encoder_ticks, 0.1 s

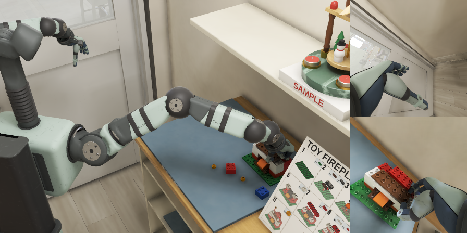R joints 154 49 -87 62 -56 -24 10, 268 -742 80, 6 16 -98, 69 -72 -8, 17, tips 14 19 91, 14 58 91, 5 38 52, -8 36 47. L joints 155 10 53 93 57 -26 -8, 516 60 234, 0 0 -100, -100 0 0, 81, tips 13 10 103, 18 -89 104, 3 -89 105, -11 -90 102. Torso joints 648. Base. Camera -805 -761 1063, 75 25 -61, 28 -96 -5
3796,2611,1056,2754,1412,1773,2165,17,14,19,91,14,58,91,5,38,52,-8,36,47,3810,2161,2648,3109,2692,1756,1955,81,13,10,103,18,-89,104,3,-89,105,-11,-90,102,648,0,0,2048

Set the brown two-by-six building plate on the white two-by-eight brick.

3794,2614,1059,2752,1414,1773,2165,15,14,19,91,14,58,91,5,38,52,-8,36,47,3809,2160,2647,3107,2692,1755,1955,81,13,10,103,18,-89,104,3,-89,105,-11,-90,102,648,0,0,2048
